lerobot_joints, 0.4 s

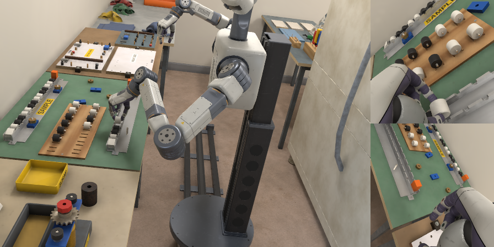R joints 102 107 -80 117 114 -78 -27, 355 -440 225, 0 0 -100, 77 64 0, 25, tips 15 19 124, 15 75 125, 6 43 74, -10 40 66, -21 39 59. L joints 47 38 -54 124 30 -97 62, 505 131 53, 0 0 -100, -100 -1 0, 10, tips 15 -29 124, 15 -63 125, 6 -45 63, -10 -42 56, -22 -41 51. Torso joints 673. Base. Camera 301 1512 813, -5 -88 -48, -99 -1 12
{"right_j1.pos": 102.4, "right_j2.pos": 107.3, "right_j3.pos": -79.7, "right_j4.pos": 117.3, "right_j5.pos": 114.4, "right_j6.pos": -78.4, "right_j7.pos": -27.4, "right_grip.pos": 26, "right_thumb_x.pos": 14.6, "right_thumb_y.pos": 19.4, "right_thumb_z.pos": 124.0, "right_index_x.pos": 15.3, "right_index_y.pos": 74.8, "right_index_z.pos": 125.3, "right_middle_x.pos": 6.3, "right_middle_y.pos": 43.3, "right_middle_z.pos": 73.9, "right_ring_x.pos": -9.8, "right_ring_y.pos": 40.5, "right_ring_z.pos": 66.0, "right_little_x.pos": -21.2, "right_little_y.pos": 38.7, "right_little_z.pos": 59.2, "left_j1.pos": 47.2, "left_j2.pos": 37.7, "left_j3.pos": -53.9, "left_j4.pos": 123.8, "left_j5.pos": 29.8, "left_j6.pos": -97.0, "left_j7.pos": 61.7, "left_grip.pos": 10, "left_thumb_x.pos": 15.0, "left_thumb_y.pos": -28.9, "left_thumb_z.pos": 124.1, "left_index_x.pos": 15.2, "left_index_y.pos": -62.7, "left_index_z.pos": 125.1, "left_middle_x.pos": 6.5, "left_middle_y.pos": -44.7, "left_middle_z.pos": 63.0, "left_ring_x.pos": -10.0, "left_ring_y.pos": -42.5, "left_ring_z.pos": 56.0, "left_little_x.pos": -21.7, "left_little_y.pos": -41.3, "left_little_z.pos": 51.0, "t1.pos": 672.8, "forward.pos": 0.0, "left.pos": 0.0, "turn_left.pos": 0.0}

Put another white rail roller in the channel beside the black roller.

{"right_j1.pos": 102.4, "right_j2.pos": 107.3, "right_j3.pos": -79.6, "right_j4.pos": 117.3, "right_j5.pos": 114.4, "right_j6.pos": -78.5, "right_j7.pos": -27.4, "right_grip.pos": 26, "right_thumb_x.pos": 14.3, "right_thumb_y.pos": 20.0, "right_thumb_z.pos": 124.8, "right_index_x.pos": 15.3, "right_index_y.pos": 74.7, "right_index_z.pos": 125.3, "right_middle_x.pos": 6.3, "right_middle_y.pos": 43.7, "right_middle_z.pos": 73.7, "right_ring_x.pos": -9.9, "right_ring_y.pos": 40.5, "right_ring_z.pos": 66.2, "right_little_x.pos": -20.8, "right_little_y.pos": 38.8, "right_little_z.pos": 59.2, "left_j1.pos": 46.2, "left_j2.pos": 38.2, "left_j3.pos": -55.5, "left_j4.pos": 122.9, "left_j5.pos": 28.4, "left_j6.pos": -94.7, "left_j7.pos": 62.2, "left_grip.pos": 0, "left_thumb_x.pos": 16.1, "left_thumb_y.pos": -42.3, "left_thumb_z.pos": 120.1, "left_index_x.pos": 17.4, "left_index_y.pos": -49.1, "left_index_z.pos": 120.5, "left_middle_x.pos": 6.4, "left_middle_y.pos": -44.8, "left_middle_z.pos": 63.1, "left_ring_x.pos": -10.5, "left_ring_y.pos": -42.1, "left_ring_z.pos": 56.5, "left_little_x.pos": -21.3, "left_little_y.pos": -41.3, "left_little_z.pos": 51.0, "t1.pos": 672.2, "forward.pos": 0.0, "left.pos": 0.0, "turn_left.pos": 0.0}
